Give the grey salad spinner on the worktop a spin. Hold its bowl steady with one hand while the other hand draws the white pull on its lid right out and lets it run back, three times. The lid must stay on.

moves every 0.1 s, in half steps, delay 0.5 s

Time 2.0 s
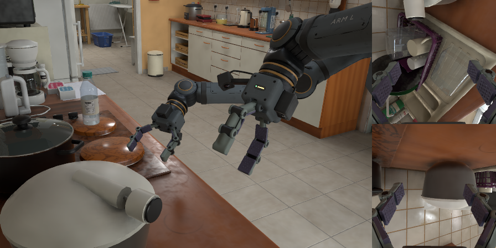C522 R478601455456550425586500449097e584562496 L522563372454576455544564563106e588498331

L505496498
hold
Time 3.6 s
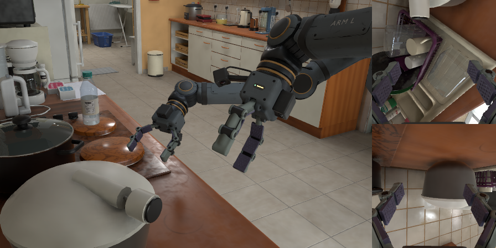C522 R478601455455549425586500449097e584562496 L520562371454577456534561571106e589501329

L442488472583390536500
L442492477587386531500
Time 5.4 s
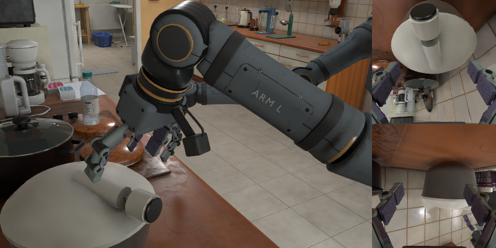C522 R478601455455549425586500449097e585562495 L479561367461588527440498420106e574547342

hold
hold
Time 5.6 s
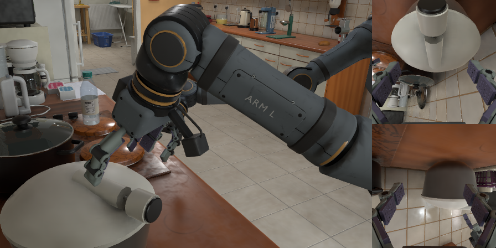C522 R478601455455549425586500449097e585562495 L478562369461587530446505416106e573548343

hold
hold
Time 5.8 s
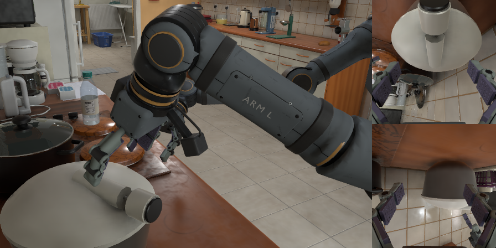C522 R478601455455549425586500449097e585562495 L478562369461587531447507415106e573549343

L505496503
hold
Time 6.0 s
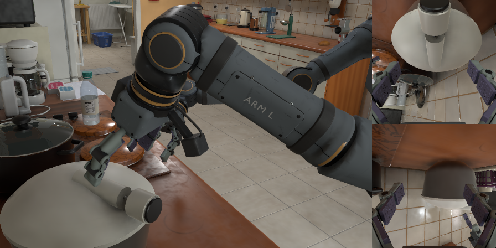C522 R478601455455549425586500449097e585562495 L478562369461587531447507415106e573549343

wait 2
L501512503500500500469
L501530503
L500552504
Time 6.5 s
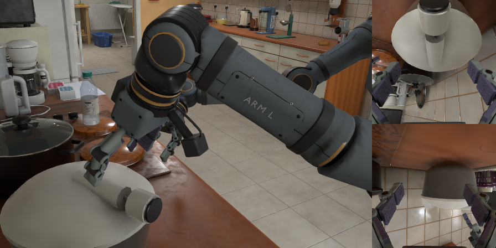C522 R478601455455549425586500449097e584562496 L478562369461587531447506415106e573548343

L498560504499500502500
L498558504
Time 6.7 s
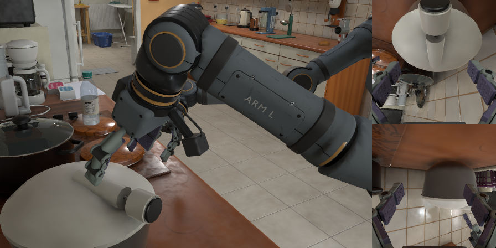C522 R478601455455549425586500449097e584562496 L478562369461587531447506415106e573548343

L500546504
L503526504
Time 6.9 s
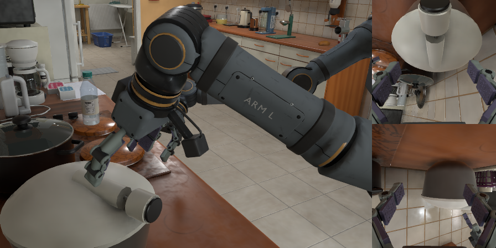C522 R478601455455549425586500449097e584562496 L478563369461587531447506415103e573549343

hold
L504500502
